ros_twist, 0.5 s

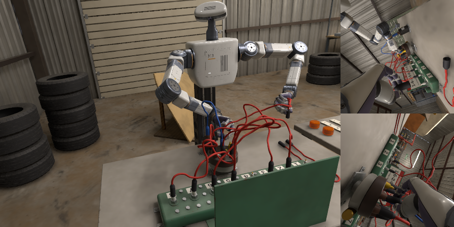R 506 -149 150, 76 -63 -17, 65 75 10, 11, tips 8 35 123, 20 61 126, 6 62 126, -10 43 56, -22 42 51. L 441 249 185, 96 -20 -21, 18 98 -12, 12, tips 13 -33 124, 24 -59 125, 6 -60 125, -10 -43 55, -22 -42 51. Base. Camera 1392 -562 674, -91 18 -37, 23 97 -9

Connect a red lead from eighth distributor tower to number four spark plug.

right_twist: {linear: {x: -0.003, y: -0.005, z: -0.007}, angular: {x: -0.01, y: 0.02, z: 0.00}}
right_gripper: {position: 0.000}
right_thumb: {thumb_x: 0.000, thumb_y: 0.000, thumb_z: 0.000}
right_index: {index_x: 0.000, index_y: 0.000, index_z: 0.000}
right_middle: {middle_x: 0.000, middle_y: 0.000, middle_z: 0.000}
right_ring: {ring_x: 0.000, ring_y: 0.000, ring_z: 0.000}
right_little: {little_x: 0.000, little_y: 0.000, little_z: 0.000}
left_twist: {linear: {x: 0.000, y: 0.000, z: 0.000}, angular: {x: 0.00, y: 0.00, z: 0.00}}
left_gripper: {position: 0.000}
left_thumb: {thumb_x: 0.000, thumb_y: 0.000, thumb_z: 0.000}
left_index: {index_x: 0.000, index_y: 0.000, index_z: 0.000}
left_middle: {middle_x: 0.000, middle_y: 0.000, middle_z: 0.000}
left_ring: {ring_x: 0.000, ring_y: 0.000, ring_z: 0.000}
left_little: {little_x: 0.000, little_y: 0.000, little_z: 0.000}
cmd_vel: {linear: {x: 0.000, y: 0.000}, angular: {z: 0.000}}
